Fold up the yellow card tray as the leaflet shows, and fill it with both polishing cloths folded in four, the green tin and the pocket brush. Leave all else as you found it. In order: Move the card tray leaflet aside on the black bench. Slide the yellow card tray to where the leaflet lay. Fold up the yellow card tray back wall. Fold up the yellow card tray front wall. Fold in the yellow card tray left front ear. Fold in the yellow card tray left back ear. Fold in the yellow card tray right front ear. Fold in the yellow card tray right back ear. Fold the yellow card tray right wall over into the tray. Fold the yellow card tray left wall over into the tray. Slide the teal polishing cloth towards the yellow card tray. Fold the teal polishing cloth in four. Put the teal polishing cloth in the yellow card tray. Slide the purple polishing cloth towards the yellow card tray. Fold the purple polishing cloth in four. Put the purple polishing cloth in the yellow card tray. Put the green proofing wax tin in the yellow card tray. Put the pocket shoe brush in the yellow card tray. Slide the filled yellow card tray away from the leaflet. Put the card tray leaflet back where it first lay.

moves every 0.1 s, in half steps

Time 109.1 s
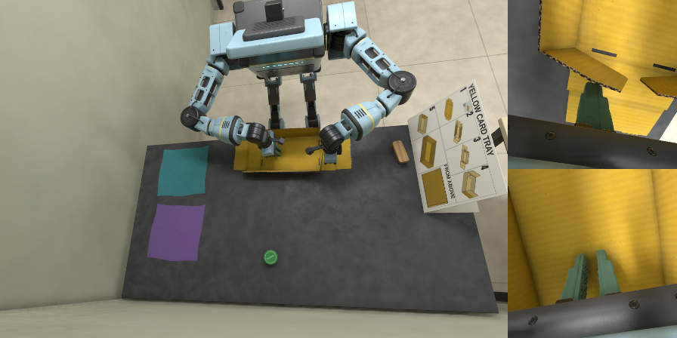C565 R467804393531595497492499400014e379756426 L522796375500600500510500599000e588738414

L512502491
hold
hold
hold
L500488498500500500514
L500474498500500500513
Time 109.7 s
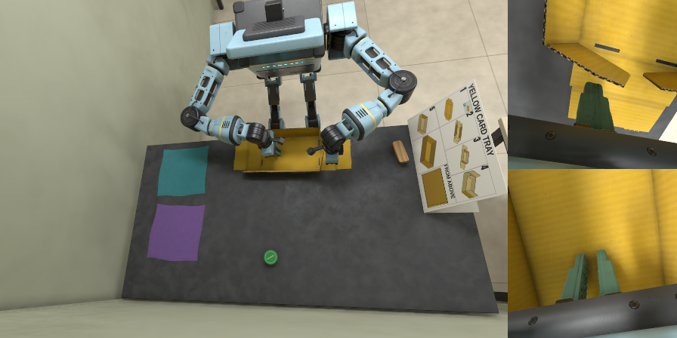C565 R467804393531595497492499400014e379756426 L523794375500600500510500599006e589738414

L502458498e500472500
L500450498500500500510
L486448495502502504500
L469458492503502510512
L453474489501500516500
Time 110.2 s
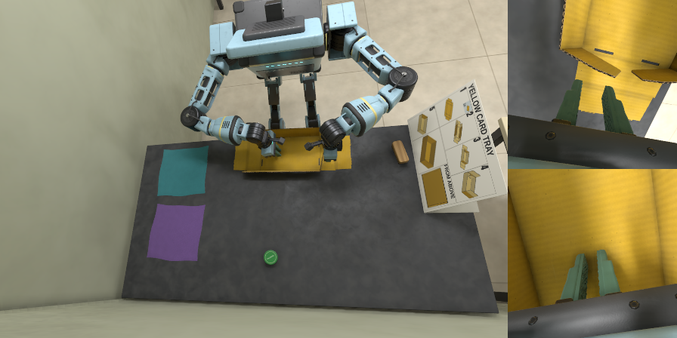C565 R467804393531595497492499400014e379756426 L519782374495600501511500599027e587732414

L441490489503500520505
L437498488503500520500
L437500486501500520505
L437502486501500520500
L437502486503500520505
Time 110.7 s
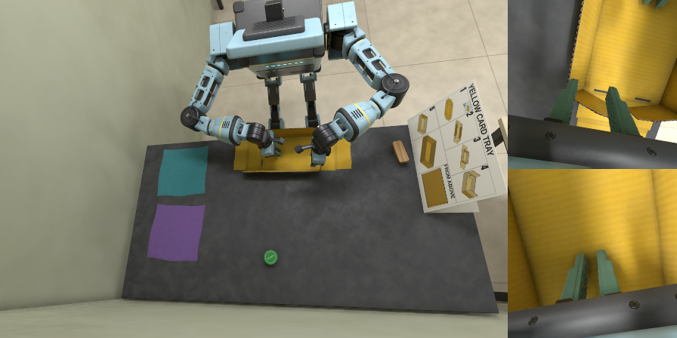C565 R467804393531595497492499400014e379756426 L502781371477597503511500599042e580735410

L437500486503500522500
L437500488501500522505
L437504488501500520500
L441510487501500518500
L451528491501500512500
